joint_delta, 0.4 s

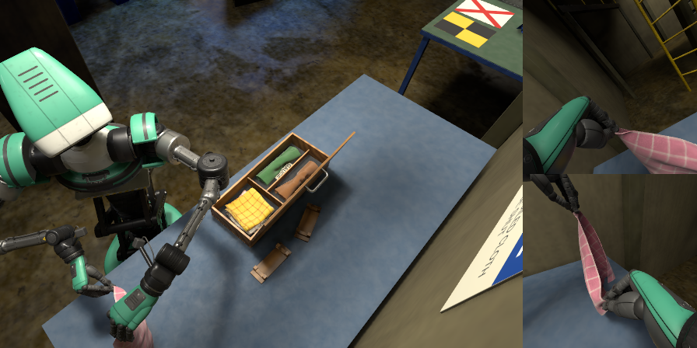R joints 61 42 -64 132 19 -71 110, 480 19 997, 28 65 -71, 95 -27 13, 0, tips 16 45 125, 22 54 127, 4 46 125, -13 47 122, -28 49 110. L joints 111 43 -86 72 126 -48 -34, 653 105 1175, 26 -36 -89, -50 75 -45, 0, tips 14 -47 123, 23 -47 125, 4 -46 125, -12 -47 122, -27 -49 109. Torso joints 238. Base. Camera 884 379 2069, -55 15 -82, 24 97 2

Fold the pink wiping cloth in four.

R598495527506618386427501t502523491i498484494m501495497r500500500l500500500 L510489478488459548560500t504486494i497511496m501505498r500499500l500500500
